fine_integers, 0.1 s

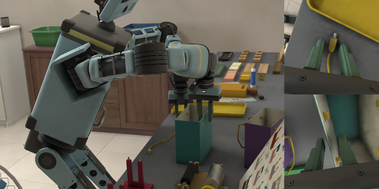R 482 -214 155, 0 0 -100, -95 32 0, 26. L 397 199 15, 0 13 -99, 100 -2 0, 28. Base. Camera 388 -1720 714, -8 95 -29, 100 7 -5
48164,-21375,15508,-18365,25449,-46,2635,39671,19885,1496,-21720,-21339,-1412,2795,0,0,0

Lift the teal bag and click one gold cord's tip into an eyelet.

48167,-21354,14467,-18379,25414,-59,2635,39698,19845,1405,-21740,-21347,-1427,2795,-8,-1,0
